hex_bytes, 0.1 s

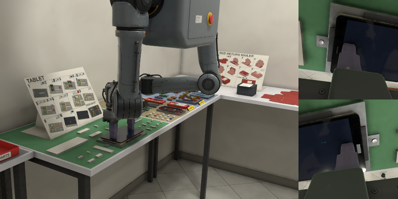R -70 548 1540, 0 100 0, 51 0 86, 0. L -142 548 1420, 0 100 0, 51 0 86, 0. Base. Camera 583, 1 26 97, 100 -3 0

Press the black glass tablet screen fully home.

8118027C77FC809803FEC8098027C1800800800FF5800800800
